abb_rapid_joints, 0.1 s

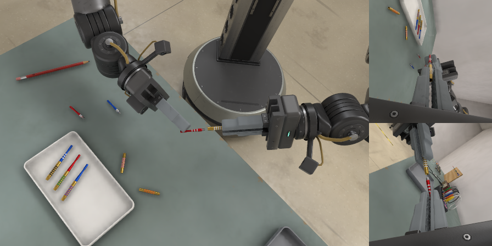R joints 96 69 -120 98 21 20 -160, 639 -335 122, 66 75 -5, 32 -22 92, 3. L joints 75 -18 -24 31 -64 -5 101, 644 -249 141, 6 -97 -25, -19 -25 95, 6. Torso joints 570. Camera 875 -381 636, -42 9 -90, -4 99 11
T_ROB_R: MoveAbsJ [95.6,68.6,-119.9,98.2,21.2,19.6,-160.0], vmax, fine, tool0;
T_ROB_R: g_MoveTo 3.3;
T_ROB_L: MoveAbsJ [75.3,-18.1,-23.5,31.1,-64.3,-5.1,100.8], vmax, fine, tool0;
T_ROB_L: g_MoveTo 5.6;
Set_torso [570.2];

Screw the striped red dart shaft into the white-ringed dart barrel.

T_ROB_R: MoveAbsJ [95.7,68.8,-119.9,99.1,21.0,18.3,-160.2], vmax, fine, tool0;
T_ROB_R: g_MoveTo 0.1;
T_ROB_L: g_MoveTo 0.0;
